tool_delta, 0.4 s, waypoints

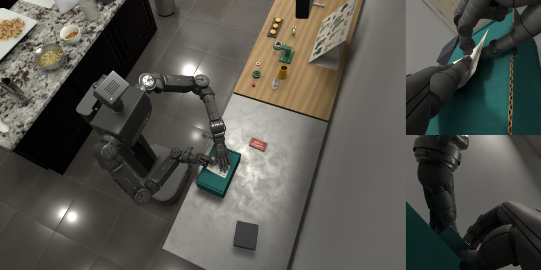R -81 1422 511, 84 34 -41, 37 -93 -2, 6, tips 14 29 104, 20 49 105, 7 47 105, -9 36 47, -18 35 43. L -30 1473 550, 4 99 -17, -16 17 97, 26, tips 46 -87 64, 22 -120 82, 4 -131 83, -15 -122 81, -33 -104 71. Base. Camera 1549, -8 90 43, 100 9 0

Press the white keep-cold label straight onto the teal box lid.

R500500498500500500517t498490499i500505501m499508500r500498504l501497506 L500502505497500500484t501500499i500501500m500509510r500505504l500500500 B500500500
